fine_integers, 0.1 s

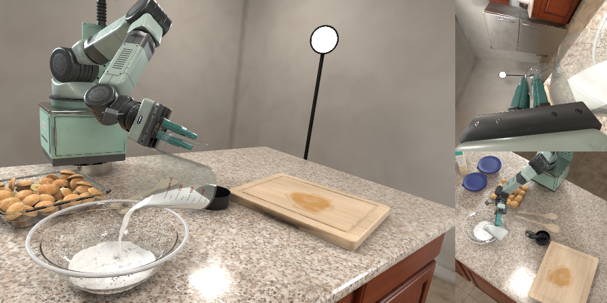R 667 30 263, 86 48 -20, -1 -37 -93, 13. Camera 1212 -310 400, -75 62 -23, 61 78 10
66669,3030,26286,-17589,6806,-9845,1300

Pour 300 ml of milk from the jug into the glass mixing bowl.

66663,3022,26340,-17582,6801,-9852,21
